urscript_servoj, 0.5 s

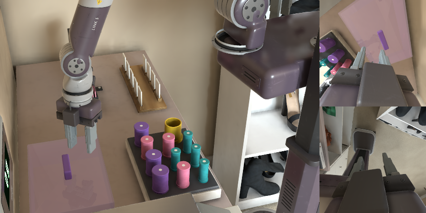R joints -20 -5 24 137 0 25 0, 258 -114 1076, -1 0 -100, 34 -94 0, 56. L joints 86 46 15 95 -9 22 54, 74 612 937, -5 5 -100, 74 67 -1, 42. Torso joints 811. Base. Camera -773 819 1616, 75 -37 -56, -44 -90 0
servoj([-0.3537, -0.0928, 0.4195, 2.3855, 0.0056, 0.4391, -0.0015]) # right
rq_move(103) # right
servoj([1.5070, 0.7999, 0.2534, 1.6660, -0.1569, 0.3781, 0.9464]) # left
rq_move(142) # left
set_torso([0.811])
set_base([0.000, 0.000, 0.0000])

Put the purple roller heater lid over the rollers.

servoj([1.5203, 0.8826, 0.2049, 1.5291, -0.0616, 0.5201, 1.2196]) # left
set_base([0.000, 0.000, -0.0005])
